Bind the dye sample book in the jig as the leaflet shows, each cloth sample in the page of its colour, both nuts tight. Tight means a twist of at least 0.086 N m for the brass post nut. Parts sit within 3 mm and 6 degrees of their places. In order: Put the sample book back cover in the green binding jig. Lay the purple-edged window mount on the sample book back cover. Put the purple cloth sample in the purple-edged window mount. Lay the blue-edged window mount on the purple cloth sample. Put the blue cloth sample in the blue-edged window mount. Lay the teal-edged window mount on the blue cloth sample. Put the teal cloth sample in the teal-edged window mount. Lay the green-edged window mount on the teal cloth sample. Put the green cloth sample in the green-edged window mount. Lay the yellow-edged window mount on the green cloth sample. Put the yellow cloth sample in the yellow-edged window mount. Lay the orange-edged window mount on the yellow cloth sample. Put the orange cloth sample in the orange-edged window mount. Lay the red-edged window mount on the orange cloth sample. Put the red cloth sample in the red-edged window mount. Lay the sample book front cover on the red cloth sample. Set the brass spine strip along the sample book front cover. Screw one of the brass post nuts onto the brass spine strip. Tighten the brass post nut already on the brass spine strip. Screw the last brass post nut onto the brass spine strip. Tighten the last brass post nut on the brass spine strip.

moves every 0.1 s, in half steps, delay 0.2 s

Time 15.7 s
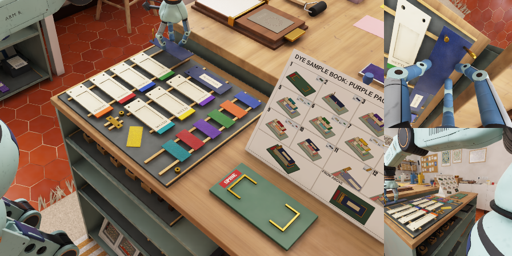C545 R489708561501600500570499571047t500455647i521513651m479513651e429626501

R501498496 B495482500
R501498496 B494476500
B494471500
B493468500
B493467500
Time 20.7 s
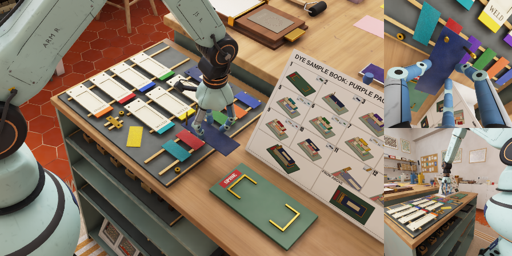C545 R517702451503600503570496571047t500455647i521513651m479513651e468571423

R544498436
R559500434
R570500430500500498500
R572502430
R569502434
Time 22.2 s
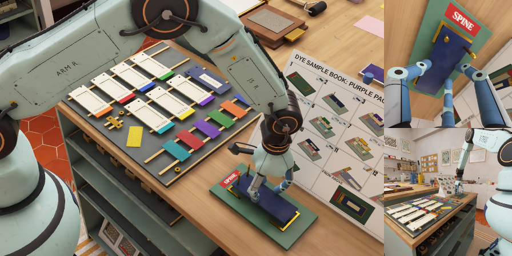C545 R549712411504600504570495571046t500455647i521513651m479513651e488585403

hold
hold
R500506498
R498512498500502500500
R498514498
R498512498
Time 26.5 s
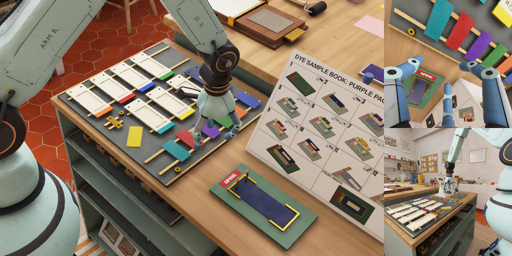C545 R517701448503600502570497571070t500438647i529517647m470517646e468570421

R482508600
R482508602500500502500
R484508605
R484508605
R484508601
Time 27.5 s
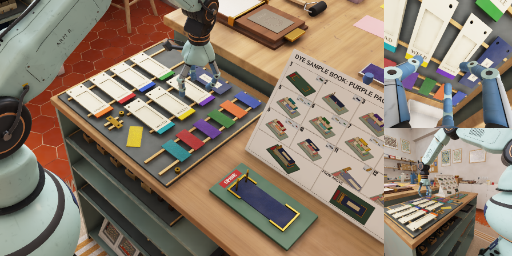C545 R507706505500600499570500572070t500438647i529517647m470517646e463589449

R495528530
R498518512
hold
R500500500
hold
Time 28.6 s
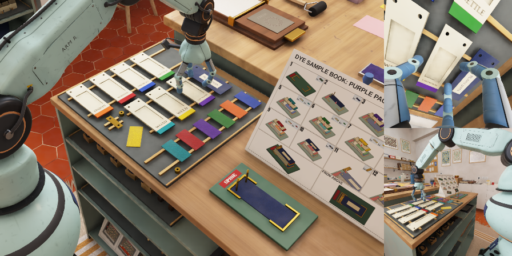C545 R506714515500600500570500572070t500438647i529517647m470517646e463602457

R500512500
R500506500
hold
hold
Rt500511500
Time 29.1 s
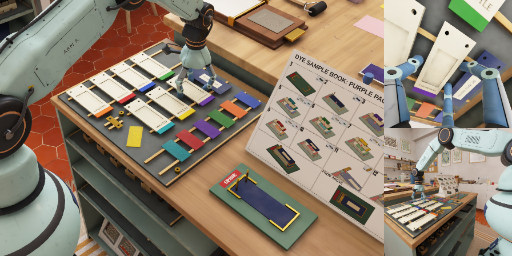C545 R506718515500600500570500572070t500438647i529517647m470517646e464605458

hold
hold
Rt500507500i500499500m500500501
Rt500509500i500498500
Rt500511499i500496500m501498501
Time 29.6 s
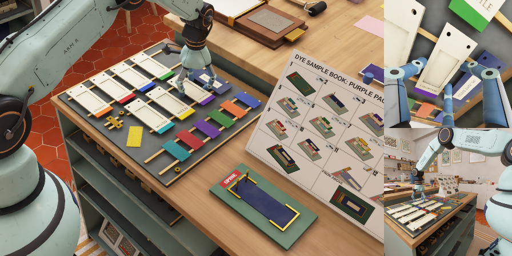C545 R506718515500600500570500572066t500447647i529518647m470518646e464605458

Rt500511498i500495499m501496500
Rt500511498i499493499m502494499
Rt500511499i499491498m502492498
hold
hold
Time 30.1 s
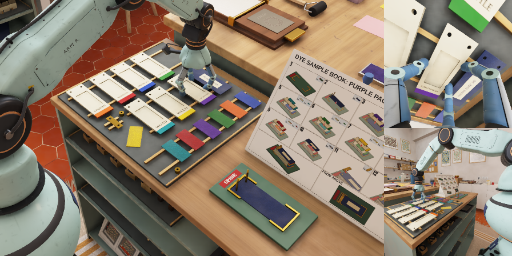C545 R506718515500600500570500572064t500450646i530519647m471519647e464605458

R500494500
R500486500
R500474498
R500466498
R500464500
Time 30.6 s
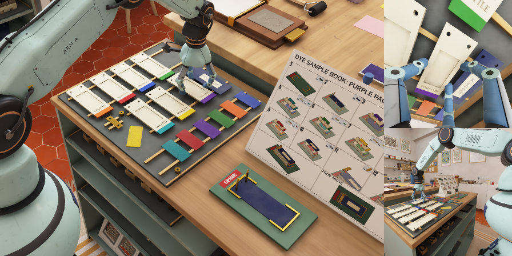C545 R506716515500600500570500572064t500449646i530518646m472518647e464604458

R500468502
R500482500
hold
hold
hold
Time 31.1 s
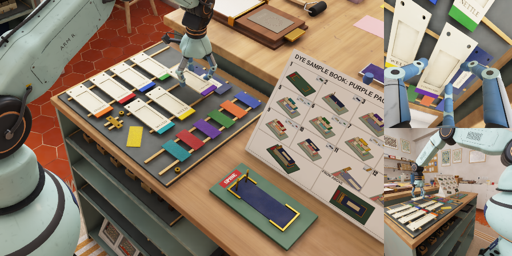C545 R506708515500600500570500572064t500449646i530518646m472518647e462598456

R503498480
R506496458
R510492435
R513490417
R513490405500502500500
R514490399
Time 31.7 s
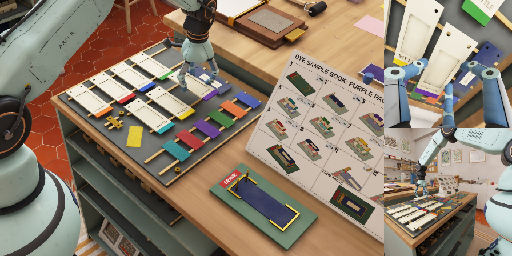C545 R507708506500600500570500572064t500449646i530518646m472518647e463593452

R514488397
R516488397498500500500
R516490397
R514490397
R514490397
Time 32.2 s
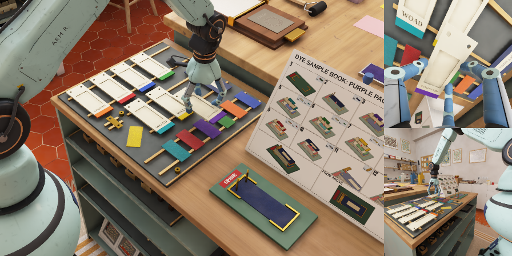C545 R511705479501600501570499571064t500449646i530518646m472518647e466579438

R516490399
R521490404
R527492407498502500500
R536494409
R550494415
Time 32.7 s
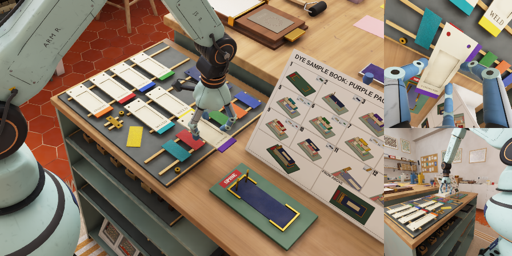C545 R516702451501600501570499571064t500449646i530518646m472518647e468571424

R561496418
R568500426
R574502428500500498500
R576500429
R571502434
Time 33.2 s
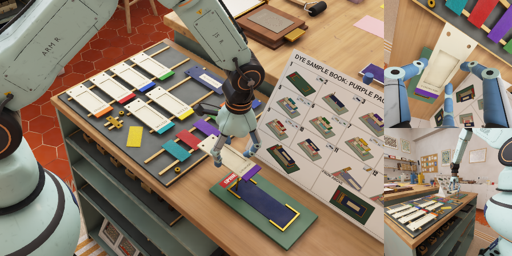C545 R530701427500600501571499570064t500449646i530518646m472518647e475572412

R562508443
R545514458
R528518474
R512512488
hold
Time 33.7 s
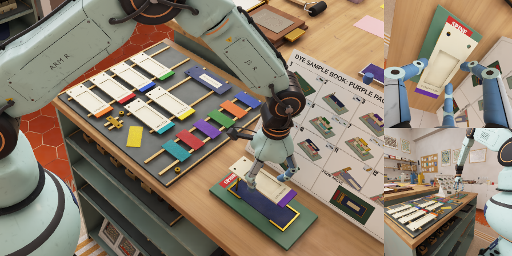C545 R547703411501600502571498570064t500449646i530518646m472518647e484580403

R500500500
hold
hold
R500506500500502500500
R498512502
R500514502
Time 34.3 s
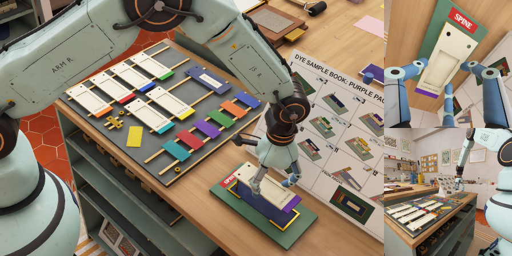C545 R549704409501600501571498570064t500449646i530518646m472518647e485581402

R500510500
R502506498
hold
R500502500
R500502502
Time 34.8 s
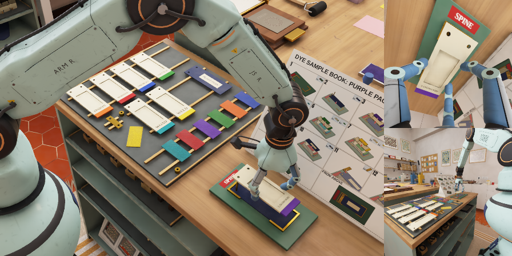C545 R549707409501600501572498570064t500449646i530518646m472518647e486583403

hold
R498500502
R496500499
R498500498
R500502498
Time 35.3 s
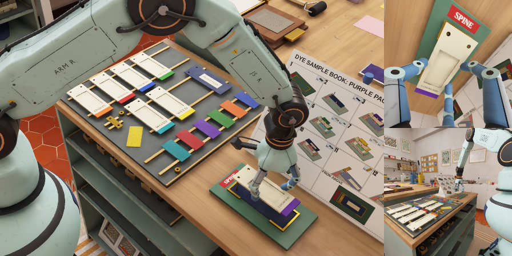C545 R549707409501600501572498570064t500449646i530517646m472518647e487583403

R502502500
hold
hold
hold
R500512500500498500500
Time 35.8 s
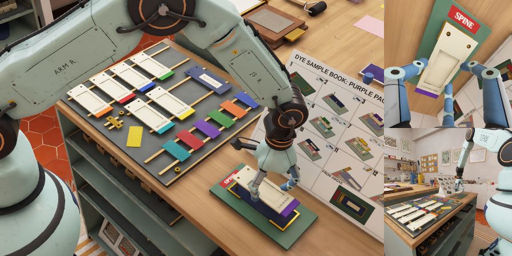C545 R549708409501600501572498570064t500449646i530517646m472518647e487583403

R500524500500496500500
R500528500
R500526500
R500526502
R500524502
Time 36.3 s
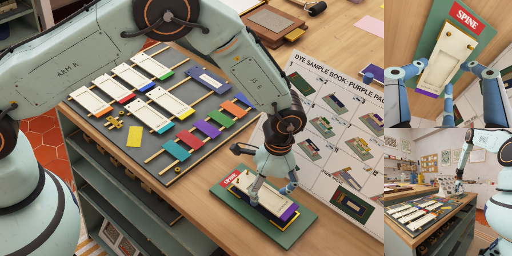C545 R549713409501600501570498571064t500449646i530517646m472518647e488586403

R500516500
R500510500
hold
hold
hold
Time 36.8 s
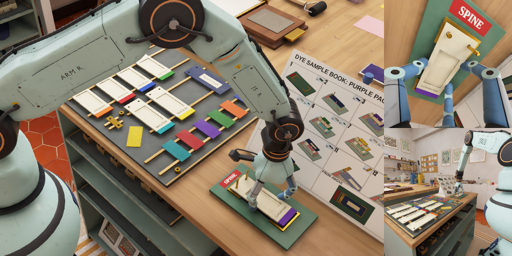C545 R549717409501600501570498571064t500449646i530517646m472518647e490589403

Rt500489500i513507501m488507501
Rt500486499m487508501
Rt500482498i513508501m487508501
Rt500491500i513508500m488507500
Rt500497501i512507499m490505499
Rt500500502i506503499m494502499
Rt500498501i500500499
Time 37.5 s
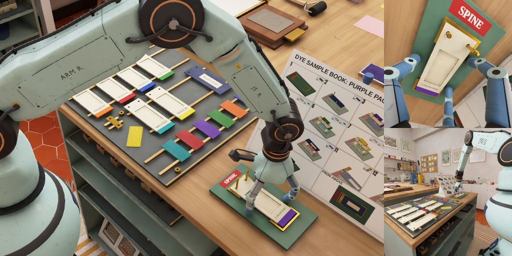C545 R549717409501600501570498571098t500431645i545526648m457527648e490589403

Rt500497501
Rt500496500i498499500m500499500
Rt500495500
Rt500495499
Rt500495499
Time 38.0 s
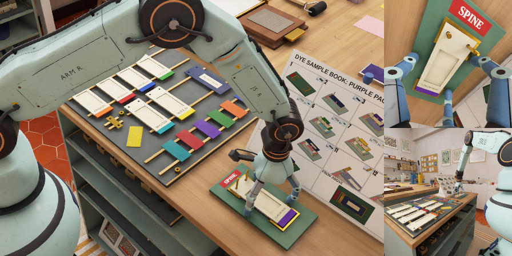C545 R549717409501600501570498571107t500428647i549528646m451529647e490589403

Rt500495499
R502500500498500502500t500497500
R504500503497498504500
hold
hold
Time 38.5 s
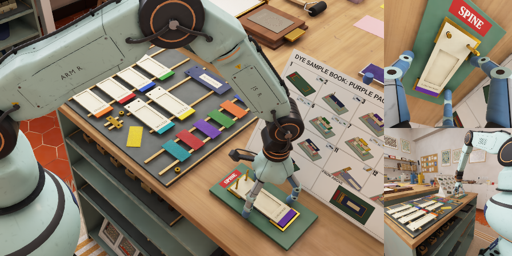C545 R549717409501600501570499571112t500420646i549528647m451528647e490590403

Rt500501500
hold
Rt500507500i492495500m508495500
Rt500508501i488493500m513492500
Rt500509501i488493500m513493500
Rt500509501i490494500m511494500
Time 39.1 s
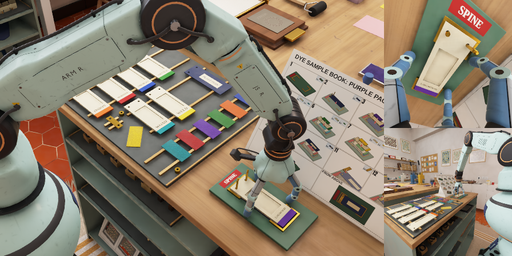C545 R549717410500600500570500572103t500425647i545526647m455526647e491590404

Rt500509500i491495500m509495499
Rt500509500
Rt500509499m503498500
Rt500506499i498499500
hold
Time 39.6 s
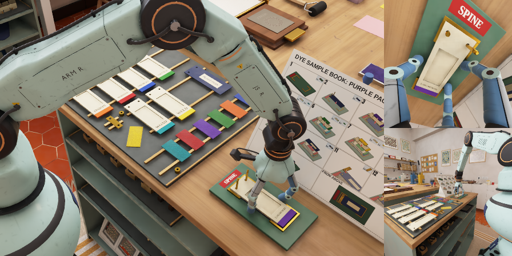C545 R549717410500600500570500572071t500439648i531518647m470517646e491590404

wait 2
Rt500491500i510506500m491505500
Rt500493501i512507501m488507501
Rt500494501i512507501m488507501
Rt500495501i511506500m489506500
Rt500494500i508505499m491505499
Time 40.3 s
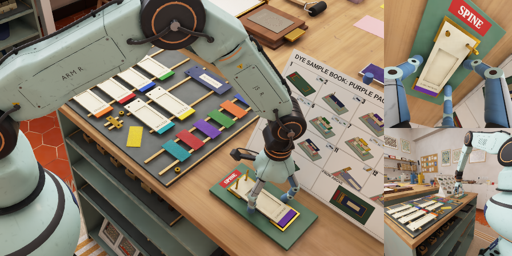C545 R549717410500600500570500572085t500437647i539522647m462522648e491590404

Rt500493500
Rt500493499m497502499
Rt500494500
Rt500494499
Rt500494499
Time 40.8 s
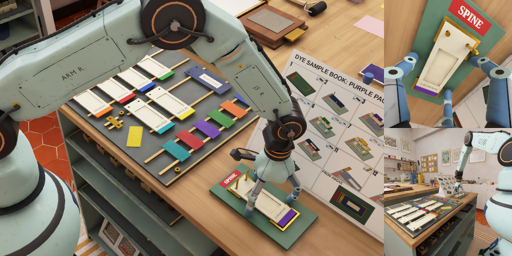C545 R549717410500600500570500572107t500427647i548528647m452528647e491590404

Rt500495499
hold
Rt500499500
Rt500501500
hold
Rt500501500
Rt500501500
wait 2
Rt500509502i488493500m512493500
Rt500510502
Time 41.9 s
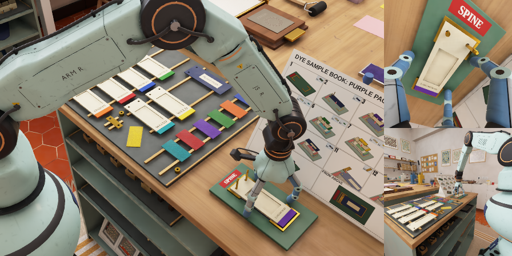C545 R549717410500600500570500572111t500421646i548528647m451528647e491590404

Rt500509501i488493500m511494500
Rt500507500i490494500m510494500
Rt500507500i492495500m508495500
Rt500508499
Rt500508499
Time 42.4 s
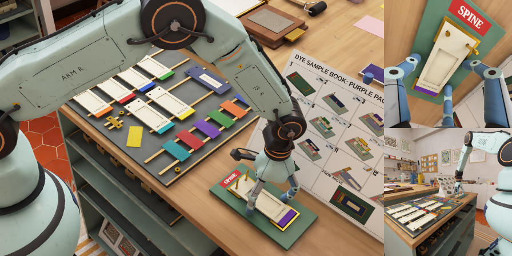C545 R549717410500600500570500572079t500434648i533519647m466519647e491590404

Rt500506499
hold
hold
Rt500490500i509505500m490506500
Rt500493500i512507501m488507501
